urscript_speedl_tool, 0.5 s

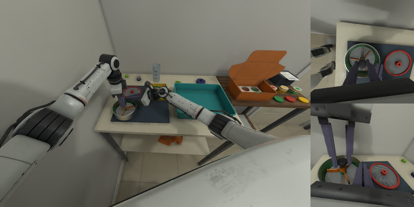R -175 491 478, -88 41 25, 27 0 96, 3. L -190 471 410, 0 100 0, -20 0 98, 30. Camera 553, 0 75 66, 100 0 0

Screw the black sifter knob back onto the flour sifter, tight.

speedl(in_tool([0.000, 0.000, 0.000, 0.00, 0.00, 0.00]), a=5) # right
rq_move(254) # right
speedl(in_tool([-0.001, 0.000, 0.000, 0.00, 0.00, 2.08]), a=5) # left
rq_move(254) # left
